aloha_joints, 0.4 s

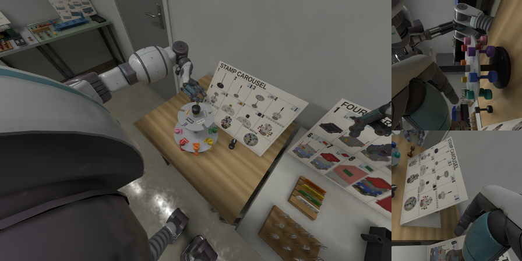R joints 89 58 -49 124 81 -75 -2, 622 -163 314, 10 -5 -99, 50 87 0, 16, tips 21 33 153, 23 83 154, 9 55 93. L joints 50 62 -23 89 137 -104 -154, 568 376 159, 21 -83 -52, 92 36 -19, 20, tips 21 -30 153, 22 -86 154, 8 -54 93. Torso joints 438. Base. Head 44 57. Camera 187 49 619, 39 38 -84, 69 -72 0
[0.867, 1.088, -0.398, 1.548, 2.385, -1.817, -2.686, 0.16, 0.021, -0.030, 0.153, 0.022, -0.086, 0.154, 0.008, -0.054, 0.093, 1.561, 1.007, -0.850, 2.171, 1.422, -1.310, -0.027, 0.13, 0.021, 0.033, 0.153, 0.023, 0.083, 0.154, 0.009, 0.055, 0.093, 0.438, 0.000, 0.000, 0.000, 0.767, 0.996]

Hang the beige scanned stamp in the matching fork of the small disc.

[0.951, 1.125, -0.433, 1.495, 2.210, -1.772, -2.609, 0.16, 0.021, -0.030, 0.153, 0.022, -0.086, 0.154, 0.008, -0.054, 0.093, 1.560, 1.007, -0.850, 2.170, 1.422, -1.310, -0.028, 0.13, 0.021, 0.033, 0.153, 0.023, 0.083, 0.154, 0.009, 0.055, 0.092, 0.439, 0.000, 0.000, 0.000, 0.765, 0.994]
